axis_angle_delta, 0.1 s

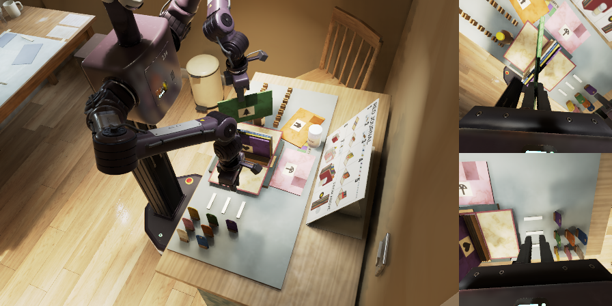R 448 -200 198, 0 0 -100, 0 -100 0, 14. L 381 66 336, 0 0 -100, 56 -83 0, 5. Base. Camera 758 -754 1185, -30 54 -79, 93 36 -10

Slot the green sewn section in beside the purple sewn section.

right position: 0.0 0.0 0.0
left position: -0.4 -3.5 -0.6; rotation: -0.01 -0.01 -1.00 19.7; gripper: 0.0
base: 0.0 0.0 0.0
